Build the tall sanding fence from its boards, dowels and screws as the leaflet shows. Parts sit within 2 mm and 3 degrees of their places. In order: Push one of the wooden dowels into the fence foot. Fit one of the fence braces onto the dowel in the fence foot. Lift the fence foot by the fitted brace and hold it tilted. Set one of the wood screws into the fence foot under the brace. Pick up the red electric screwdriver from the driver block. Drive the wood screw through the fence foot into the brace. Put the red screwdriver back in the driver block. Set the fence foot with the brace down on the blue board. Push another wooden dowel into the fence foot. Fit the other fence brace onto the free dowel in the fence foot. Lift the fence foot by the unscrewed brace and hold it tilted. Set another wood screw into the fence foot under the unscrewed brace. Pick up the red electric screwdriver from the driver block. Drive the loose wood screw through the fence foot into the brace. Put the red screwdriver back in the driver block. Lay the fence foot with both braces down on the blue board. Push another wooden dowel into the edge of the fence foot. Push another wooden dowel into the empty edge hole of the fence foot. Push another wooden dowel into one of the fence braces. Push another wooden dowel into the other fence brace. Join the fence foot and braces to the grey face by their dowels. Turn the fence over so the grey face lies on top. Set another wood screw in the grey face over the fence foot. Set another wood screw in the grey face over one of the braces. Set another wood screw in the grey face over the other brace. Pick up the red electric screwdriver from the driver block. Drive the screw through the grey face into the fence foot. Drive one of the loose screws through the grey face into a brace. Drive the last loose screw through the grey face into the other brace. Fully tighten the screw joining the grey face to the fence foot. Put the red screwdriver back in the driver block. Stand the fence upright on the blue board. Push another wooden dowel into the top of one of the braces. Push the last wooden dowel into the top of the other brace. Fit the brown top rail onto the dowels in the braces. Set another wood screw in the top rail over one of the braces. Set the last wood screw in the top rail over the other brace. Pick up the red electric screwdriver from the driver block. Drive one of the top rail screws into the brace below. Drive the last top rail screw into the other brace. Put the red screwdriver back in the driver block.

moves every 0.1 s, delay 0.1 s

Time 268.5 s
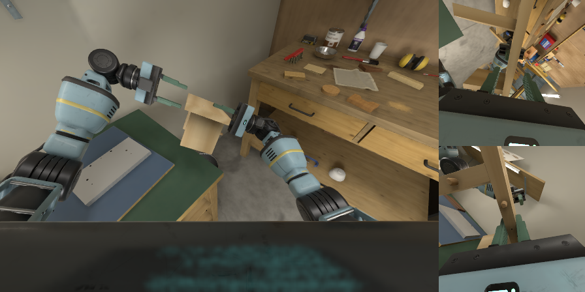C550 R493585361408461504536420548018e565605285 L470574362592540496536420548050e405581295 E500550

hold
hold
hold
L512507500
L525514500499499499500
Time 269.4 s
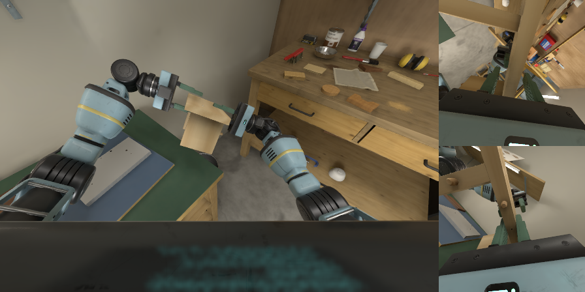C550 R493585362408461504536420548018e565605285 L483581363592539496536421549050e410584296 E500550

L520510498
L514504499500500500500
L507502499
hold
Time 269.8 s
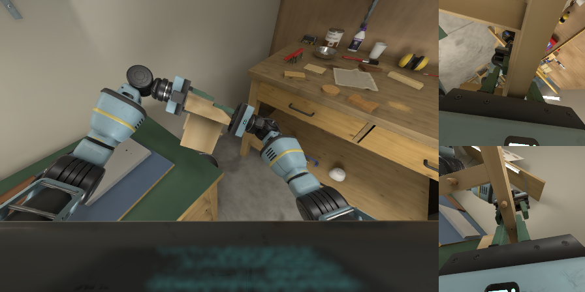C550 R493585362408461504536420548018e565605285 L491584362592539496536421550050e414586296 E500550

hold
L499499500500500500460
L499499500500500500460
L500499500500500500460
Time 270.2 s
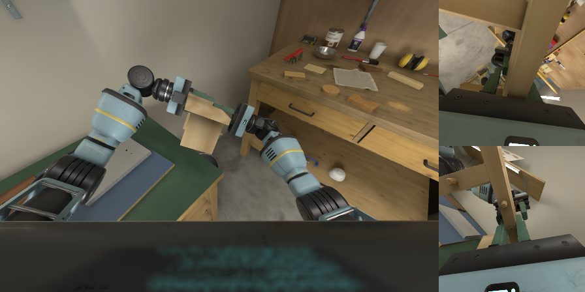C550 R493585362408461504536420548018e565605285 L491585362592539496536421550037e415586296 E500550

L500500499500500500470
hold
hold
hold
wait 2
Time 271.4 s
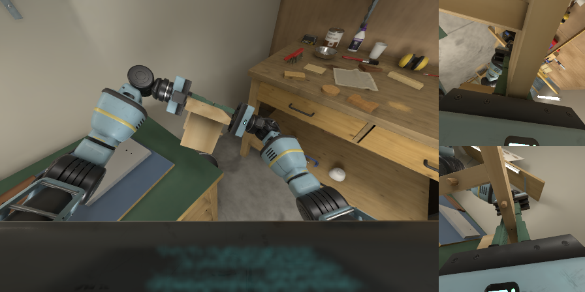C550 R493585362408461504536420548018e565605285 L491585362592539496536421550018e415586296 E500550

R500500499500500501522
hold
R500501500
L500497500
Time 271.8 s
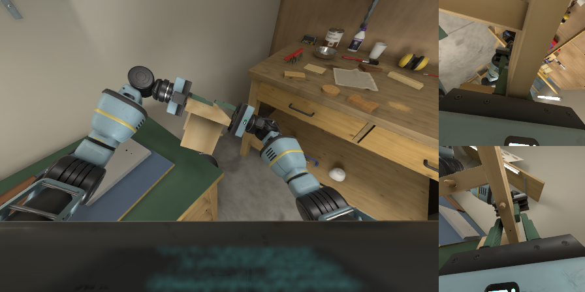C550 R493585361408460504537420548040e564605285 L491585362592539496536421550018e415586296 E500550

R503502499
R520509498
R539515498
R549510498
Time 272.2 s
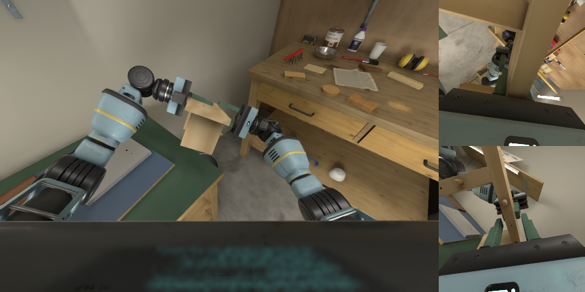C550 R499588361408460504537420548040e566605285 L491585362592539496536421550018e415586296 E500550

R551499499 L497499499498499501500
R550491499 L477505497490495507500
R549487499 L455513495480489514500
R548484499 L443516494476486517500
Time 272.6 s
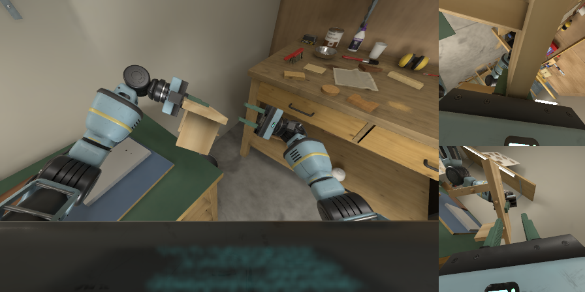C550 R521587361408460504537421548040e578605282 L484587361589545497538429560018e412586296 E500550

R548483499 L443516494477485517500
R549484499 L445516494478483517500
R550484499 L445515494479481517500
R549483499 L444515494480480517500
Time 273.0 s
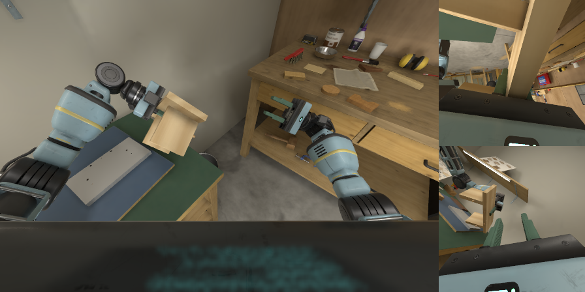C550 R542580361408460504537421548040e589602281 L461594358576565498533465588018e398582291 E500550

R549483499501500500500 L443515493481479517500
R549484500 L443515493482478517500
R545485500 L444514494483477517500e477485489
R529490499 L444513494485476516500
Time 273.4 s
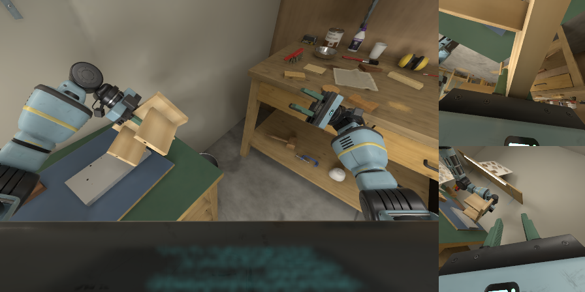C550 R563573361408460504537420548040e599596282 L436601355557582498507497600018e387577286 E500550

R511496499 L443513494487475516500
R501499500 L443513494488474516500
L443513494490474516500
L444512494492473516500
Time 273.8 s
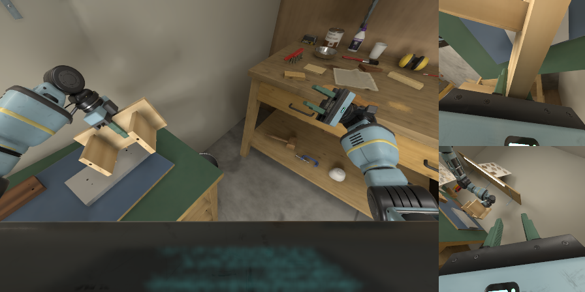C550 R569571360408460504537420548040e602593283 L412607353536593499467513594018e379572280 E500550

L444512493493472516500
L444512493495472516500
L445513494496473515500
L455522495498478512500
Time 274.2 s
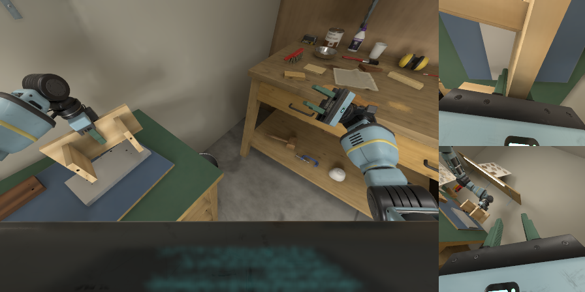C550 R569571361408460504537420548040e602593283 L387614350512599500429508570018e373570275 E500550

L468529496499484509500e496503493
L484522498500491505500e498502496
L496507500
hold
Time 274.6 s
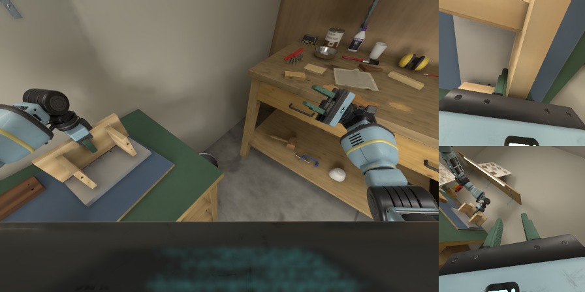C550 R568571360408460504537420548040e602593283 L376624348500600501415500553018e371571272 E500550

hold
hold
hold
hold
hold
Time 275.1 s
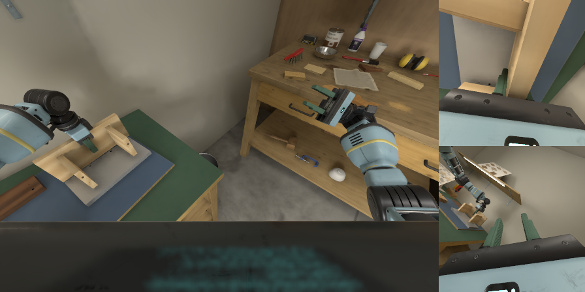C550 R568571360408460504537420548040e602593283 L376624348500600501416500554018e371571272 E500550

hold
L500497500
L500496500
hold
L501496499
hold
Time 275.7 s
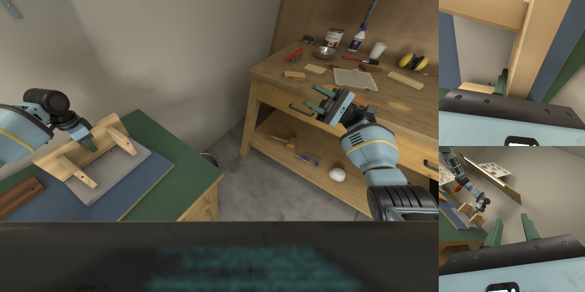C550 R568571360408460504537420548040e602593283 L376623348500600501416500554018e371571272 E500550

hold
L500500499499500499500
L500503498
L501504498499500499500
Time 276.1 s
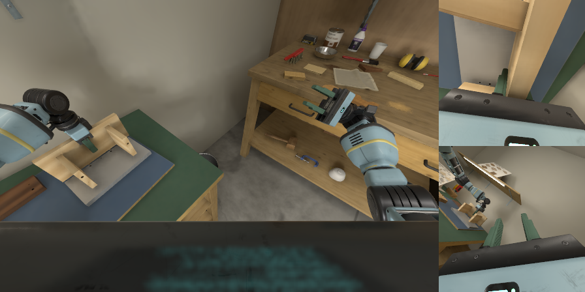C550 R568571361408460504537420548040e602593283 L376624348501600500416500554018e371571272 E500550

L501504499
L501504500
L500505500
L500506499
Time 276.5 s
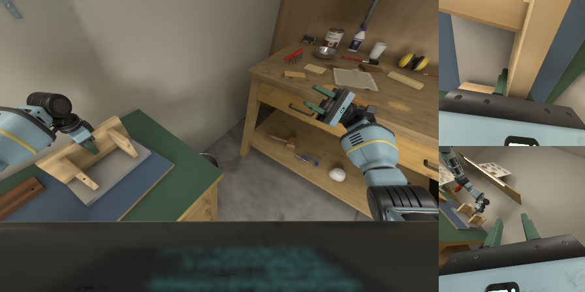C550 R568571361408460504537420548040e602593283 L376626348501600500416501554018e372572272 E500550

L500511499
L500515499
L501519499
L501521499
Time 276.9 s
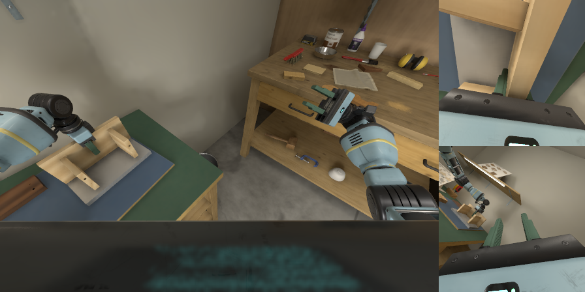C550 R568571361408460504537420548040e601593284 L375627349501600500416501554018e372572273 E500550

L501522499
L500522499
L500519499
L500511499
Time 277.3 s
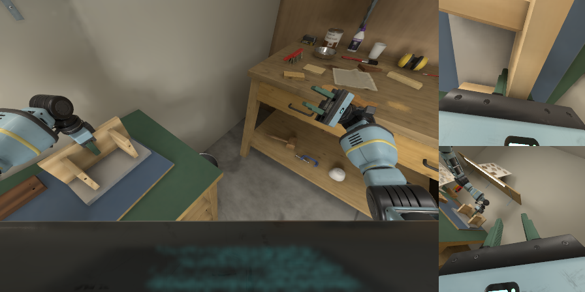C550 R568572361409460504537420548040e601593284 L375628349502600500416501554018e372573273 E500550

L500503499
L500502499
L500501499
hold
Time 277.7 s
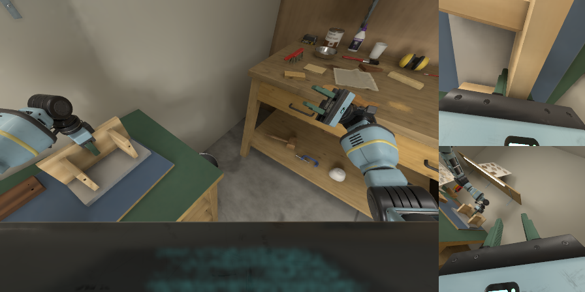C550 R568571360408460504537420548040e602593283 L376628348501600500416501554018e372573271 E500550

hold
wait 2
L500502499
L500504499
L500505499
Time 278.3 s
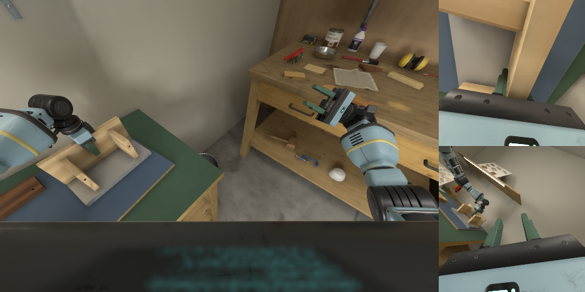C550 R568571361408460504537420548040e602593283 L376628348501600500416501554018e372573272 E500550

hold
hold
hold
L500511499
L500517499
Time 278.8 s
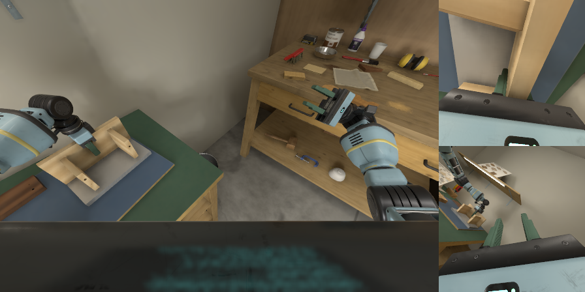C550 R568571361408460504537420548040e602593283 L376628348501600500416501554018e372573272 E500550

L500524499
L500529499
L500530499
L500527499
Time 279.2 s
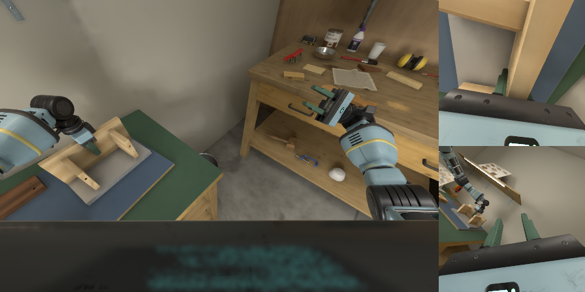C550 R568572361409460504537420548040e601593285 L375629350501600500416501554018e372573274 E500550

L500516499
L500505499
L500502499
hold
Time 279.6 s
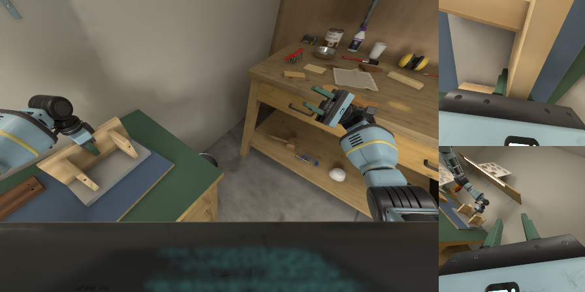C550 R568571360408460504537420548040e602593283 L376628348501600500416501554018e372573271 E500550

hold
hold
hold
L500502499
L500499499499500501500
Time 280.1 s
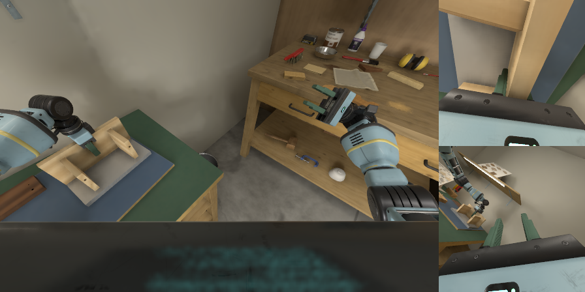C550 R568571360408460504537420547040e602593283 L376628348501600500416501554018e372573272 E500550

L500489499
L499475499
L500462500e496483503
L501457500
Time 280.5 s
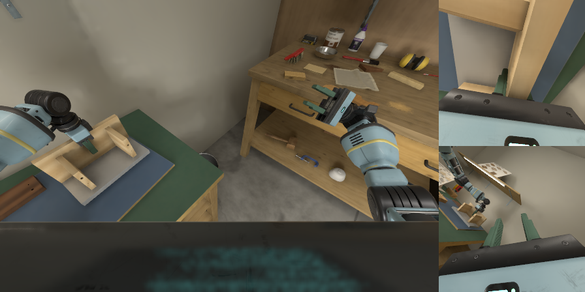C550 R568570360408460504537420547040e602593283 L376622347499600500416499554018e372572271 E500550

L501453500
L501452500
L501466500
hold
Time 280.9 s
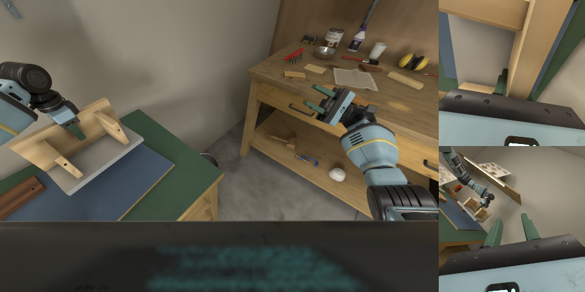C550 R569571361408460504537420547040e602593283 L376604348499600500416500554018e370565273 E500550

hold
L500498499
hold
B499501503
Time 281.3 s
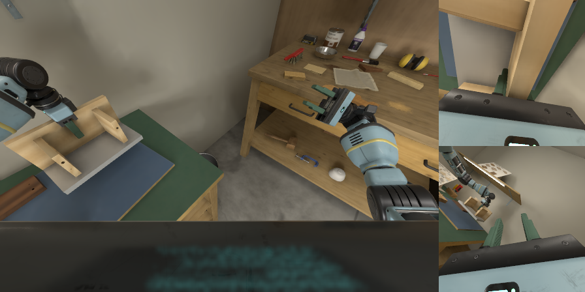C550 R568571361408460504537420548040e602593283 L376603348499600500416499554018e370564273 E500550

B497505513
B493510529
B488516545
B484520557
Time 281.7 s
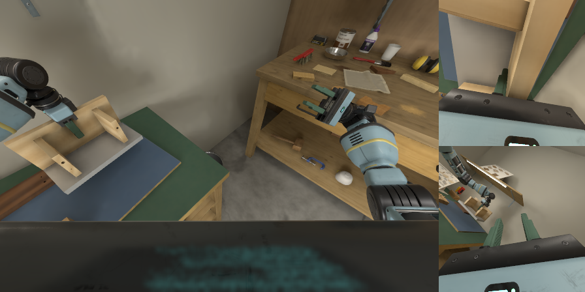C550 R568571361408460504537420548040e603593281 L375603348499600500416499554018e371564276 E500550

B482523565
B481524569
B481524570
B482522566
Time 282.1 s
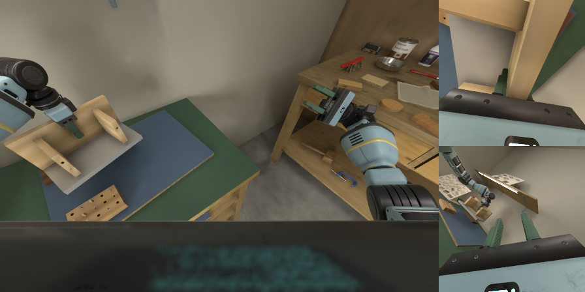C550 R568571361408460504537420548040e605593281 L375603348500600500416500554018e373564278 E500550

B484520558
B487516547
B491511533
B496506517
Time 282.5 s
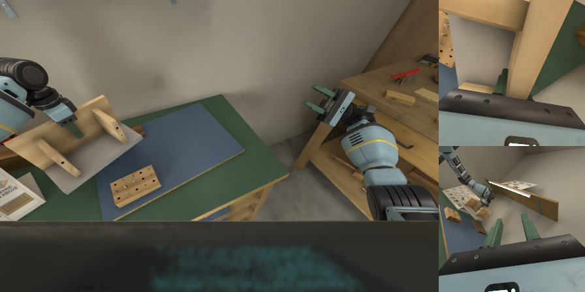C550 R569571361408460504537420547040e604593283 L376603348500600500416500554018e372564276 E500550

hold
hold
hold
hold
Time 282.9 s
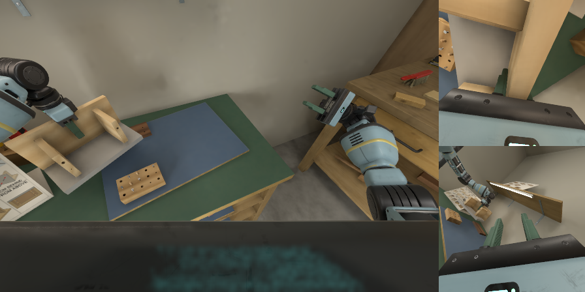C550 R568571361408460504537420548040e602593283 L376603348499600500416500554018e370564273 E500550

hold
hold
hold
hold
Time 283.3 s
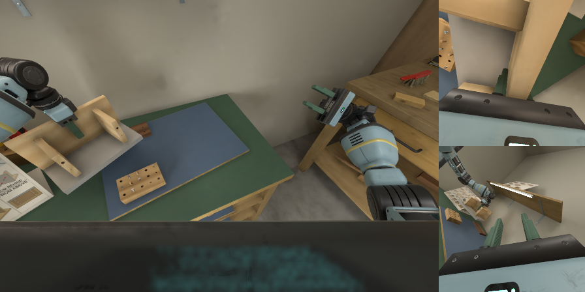C550 R569571361408460504537420548040e602593283 L376603348499600500416500554018e370564273 E500550

hold
R499500497499500500500 L502499501501501500500
R493501487494500500500 L511495512503503498500
R487502476488500500500 L521489523505506495500
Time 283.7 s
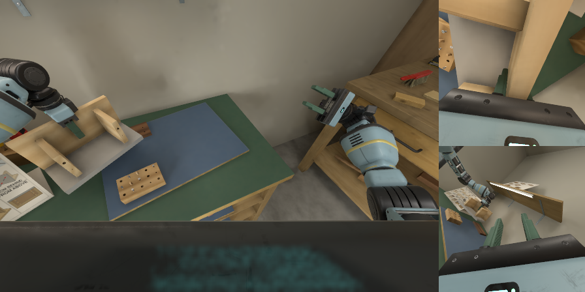C550 R568571360408460505537421549040e602593283 L376604349498600502416498555018e370564273 E500550

R482503471483500500503 L529484528506507493500
R473503473476500501500 L539485526506507494500
R464504477470499502500 L548487524505506494500
R460505484467499503500 L553487523505506495500
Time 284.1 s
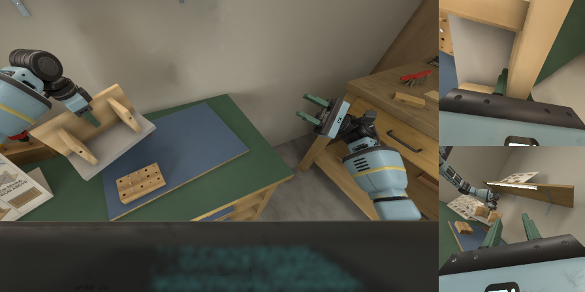C550 R557572349409463517537440571043e607604266 L390600361507599511422498563018e376565280 E500550

R460505491466500504500 L553487521505505495500
R460505496466501506500 L554488520505505495500e521499519
R459504498467502507503 L554488519505505495500e522497519
R459504499468502508500 L554489517504505496500
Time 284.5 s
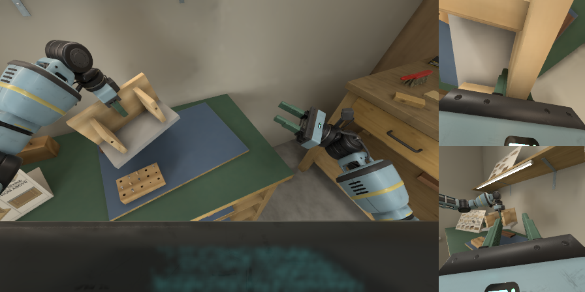C550 R539575345411470535541484590043e612606255 L412596370513597518427497568018e385566289 E500550

R459505499468503510500 L554489516504505496500
R459505499468504512500 L554490514504505497500
R459505499468504513500 L555490513504504497500
R460506500469504514500 L555490512503503497500
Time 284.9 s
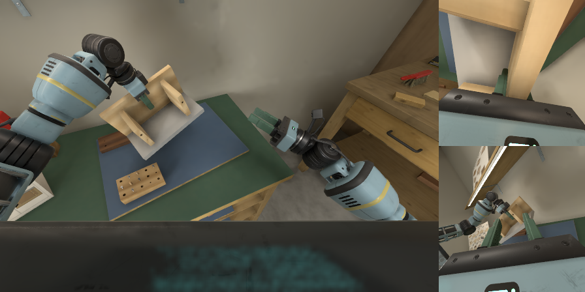C550 R521577344418477552543534584046e614603256 L436594378517595524432494573018e397566297 E500550

R461510502470505515503 L555491511503503496500e531494516
R461516506471506516500e476505524 L555491511503504496500e531493514
R462523510472506515500e464518516 L550491509503503497500e531493512
R467532516477506514500e457526506 L531493504
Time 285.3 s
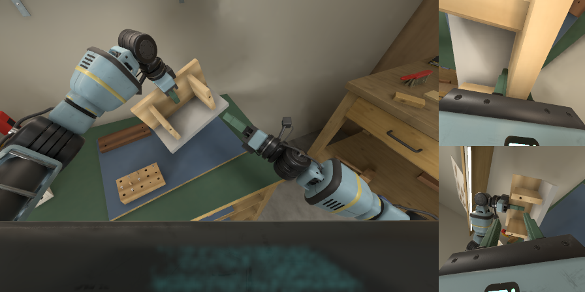C550 R504582346427485567536575555049e610600267 L459592384522593528435493575018e410565304 E500550

R474539522483505512500e455528497 L511495501
R480543525486505510500e455527492
R484539523489504507500e460522492
R491525514494502504500e475512495
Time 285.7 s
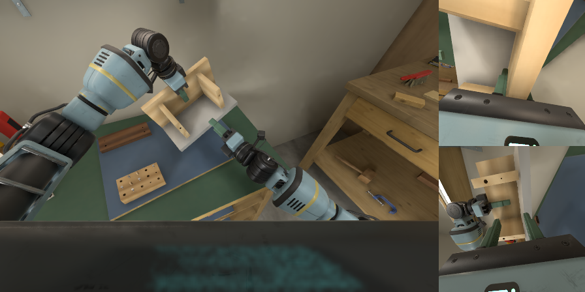C550 R493599356434492575525592531049e591612267 L465591385522593529435492576018e416563306 E500550

R498509505
hold
hold
hold
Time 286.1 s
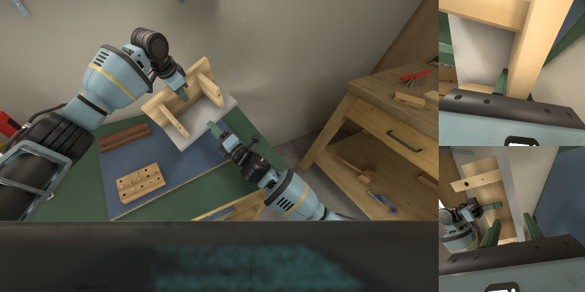C550 R492604358435493576523593528049e584615266 L465591385522593529435492576018e416563306 E500550

hold
hold
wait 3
R500498499
hold
